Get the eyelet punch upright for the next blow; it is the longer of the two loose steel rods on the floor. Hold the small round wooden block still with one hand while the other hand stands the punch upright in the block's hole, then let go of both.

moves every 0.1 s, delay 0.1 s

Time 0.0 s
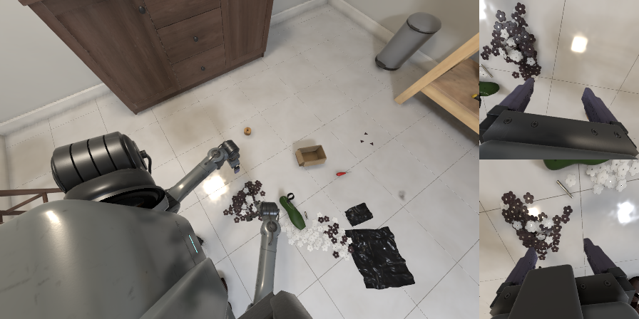C569 R531734264500600500553500415094e514648181 L489721331500600500447500585095e430647264

hold
R500503500 L500503500
R500510500e500509500 L500510500e500509500
R500517500e500518500 L500518500e500518500
R500522500e500522500 L500521500e500522500
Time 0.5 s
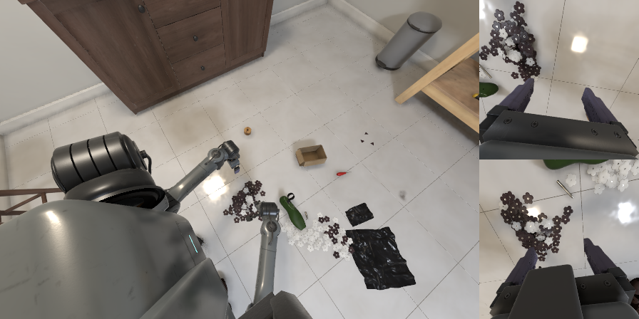C569 R531735264500600500553500415094e514646181 L489722331500600500447500585095e430646265

R500521500e500521500 L500520500e500521500
R500516500e499520499 L500516500e500519499
R500508500e499512498 L500508500e500511499
hold
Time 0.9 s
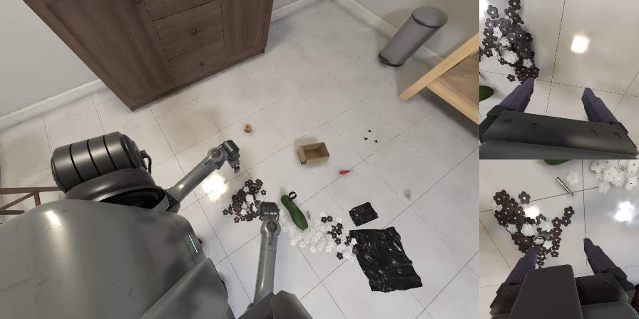C569 R531734264500600500553500415094e514647181 L489721331500600500447500585095e430646265

hold
hold
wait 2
B502502501
B507506502
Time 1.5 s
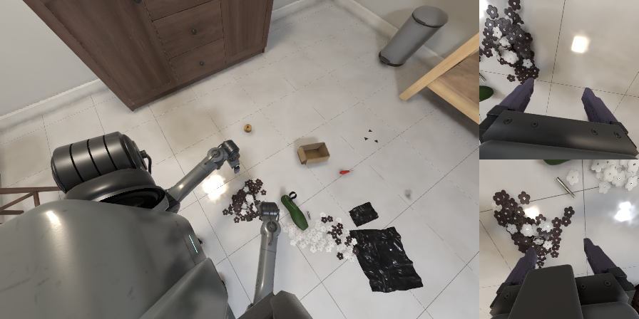C569 R531734264500600500553500415094e514648180 L489721331500600500447500585095e430647264

B514512503
B520517504
B525522505
B530526507
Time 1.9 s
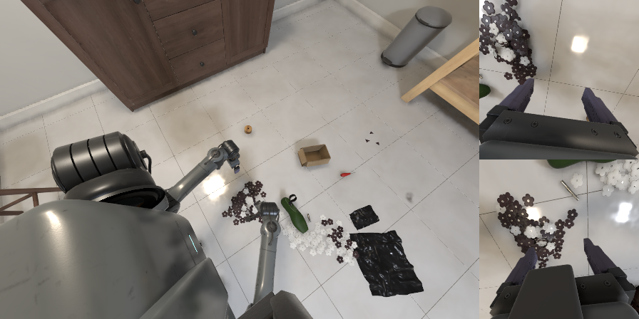C569 R531734263500600500553500415094e514648181 L489721330500600500447500585095e431647265

B535531508
B540535509
B544538509
B546540510
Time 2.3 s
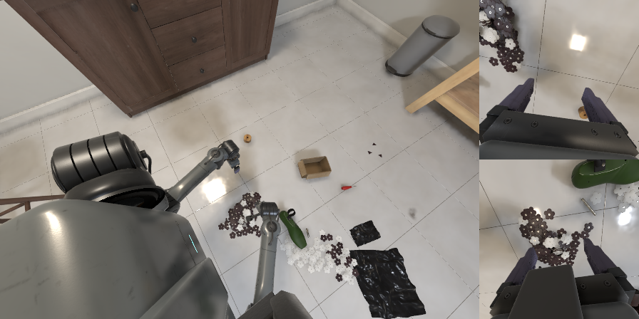C569 R531734263500600500553500415094e514648181 L489721330500600500447500585095e430647265

B549542511
B551544512
B552546512
B552546512
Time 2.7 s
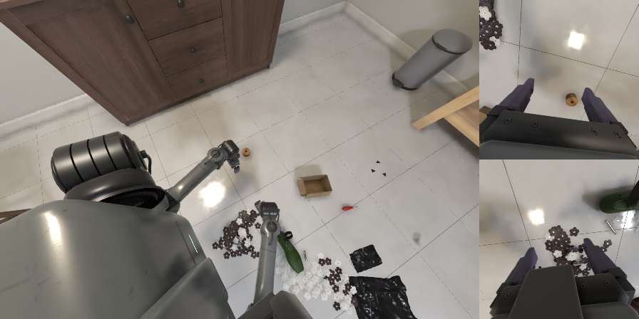C569 R532734264500600500553500415094e514648181 L489721331500600500447500585095e430647265

B552545511
B551545511
B550544511
B547541511
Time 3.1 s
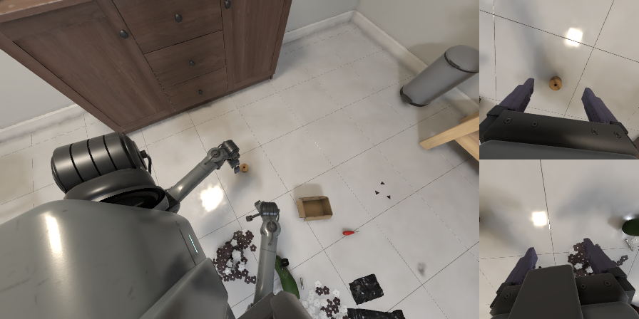C569 R531734264500600500553500415094e514648180 L489721331500600500447500585095e430647264

B544539510
B541536509
B537532508
B532528508
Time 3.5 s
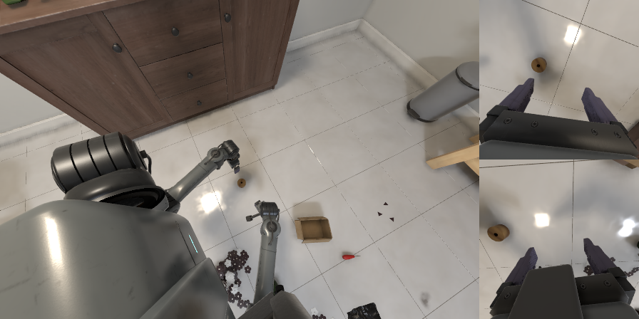C569 R532734264500600500553500415094e514648180 L489721331500600500447500585095e430647264

B527523506
B522519505
B516514504
B510509502
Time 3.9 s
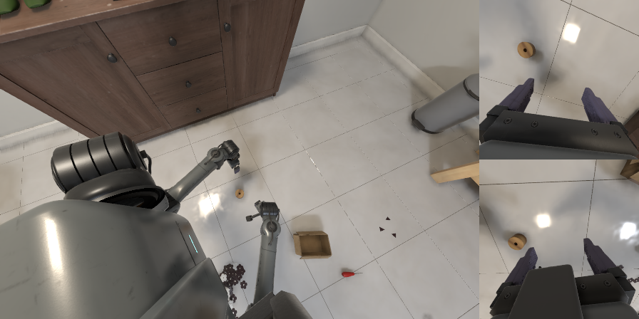C569 R532734264500600500553500415094e514648180 L489721331500600500447500585095e430647264

B505503501
hold
hold
hold
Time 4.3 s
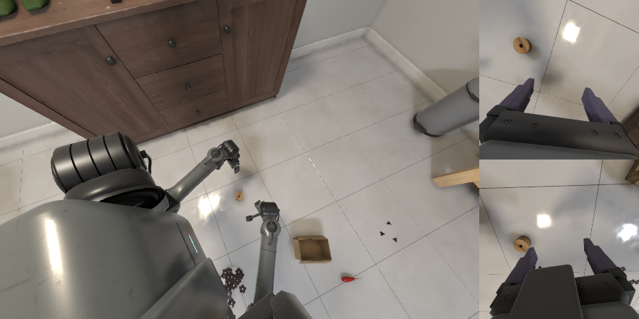C569 R531734264500600500553500415094e514648180 L489721331500600500447500585095e430647264

hold
hold
hold
hold
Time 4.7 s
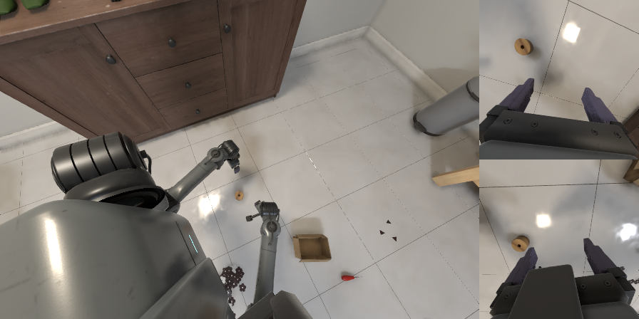C569 R531734264500600500553500415094e514648180 L489721331500600500447500585095e430647264

hold
R499502486500499500460
R497504473500497500460
R495506458500496500460
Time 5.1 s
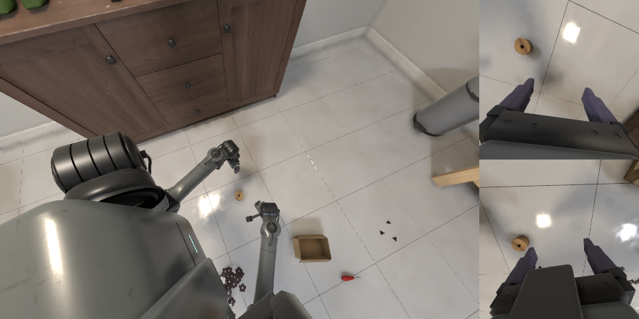C569 R531734262500600500553500415094e514648178 L489721331500600500447500585095e430647264

R495506449500495500500
R495507442500494500460
R494508440500494500465
R494508441500494500500
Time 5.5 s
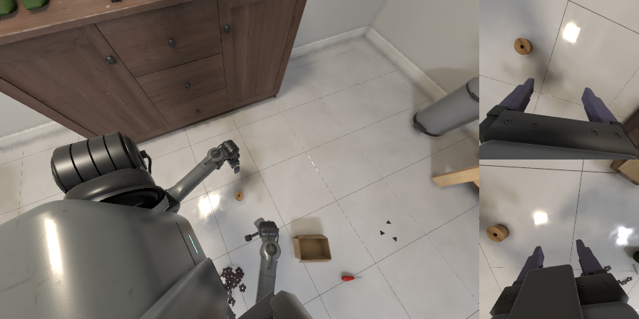C569 R529737241500600500560500420059e511648159 L489721331500600500447500585095e431647264

R494507442500494500500
R494507442500494500500
R494508441499494500500e505481456
R495508440499494500500e508478458
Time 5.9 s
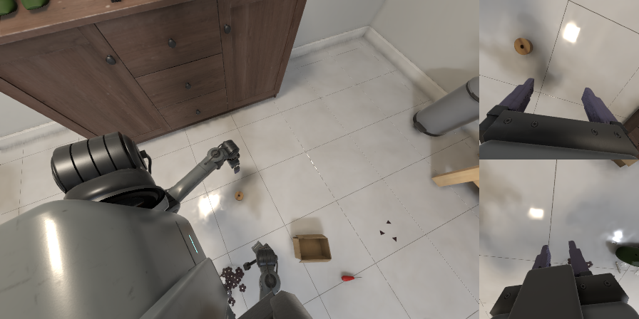C569 R526740214500600501567500426038e509642137 L489721331500600500447500585095e430647264

R495508440500494500500e508476460
R494508441500494501500
R494509441500494501500
R494510442500494500500
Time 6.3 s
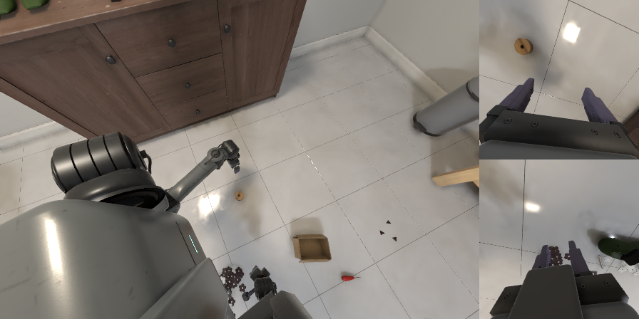C569 R524743188500600500574500432038e513631119 L489721331500600500447500585095e430647265

R494511442500494500500
R494512442500494500500
R494513442500494500500
R494516442500494500500
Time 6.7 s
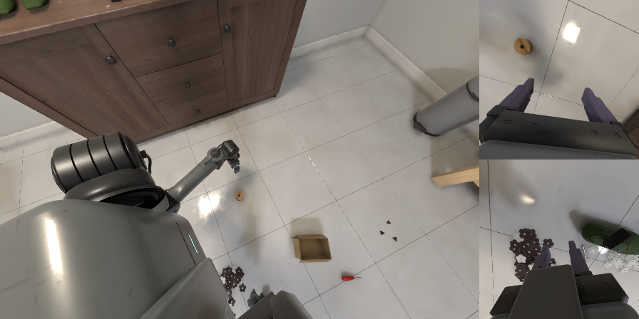C569 R521748162500600500580500440038e516621108 L489721331500600500447500585095e430647264

R494520443500494500500
R494525447500495500500
R495530452500495500500
R496532465500496500500
